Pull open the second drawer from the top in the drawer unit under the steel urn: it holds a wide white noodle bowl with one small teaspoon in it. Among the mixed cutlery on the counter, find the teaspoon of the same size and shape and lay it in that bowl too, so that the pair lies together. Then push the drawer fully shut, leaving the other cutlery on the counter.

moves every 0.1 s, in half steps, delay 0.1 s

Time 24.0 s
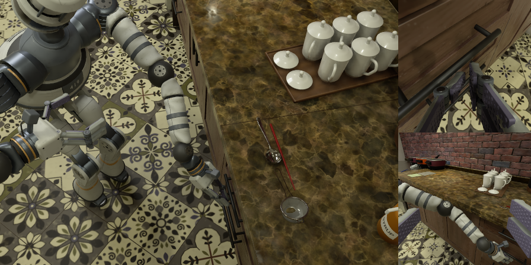C556 R443672384565513574575497434120e343690351 L533796384562567459445500417015e479725464

hold
hold
L480492501500500500540
L457482500500500500540
L431470500500500500540
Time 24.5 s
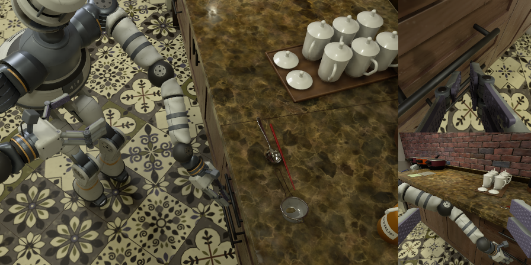C556 R443672384565513575575497434120e343690351 L532795384562567459445500417016e479725464

L418464499500500500540
L415462500
L418464499
L431470500
L448476499
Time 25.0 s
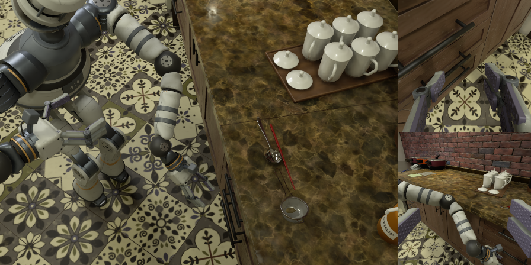C556 R443672384565513575575497434120e343690351 L513787384562567459444500417060e485718467

L469488499
hold
hold
hold
hold
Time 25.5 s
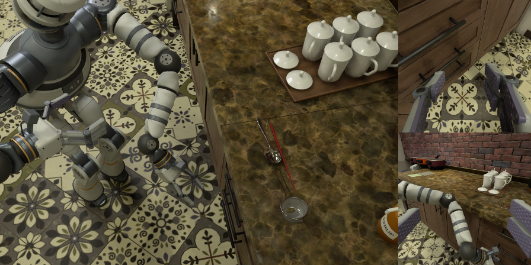C556 R443672384565513575575497434120e343690351 L506784384562567459445500417060e485716467

hold
hold
hold
hold
hold
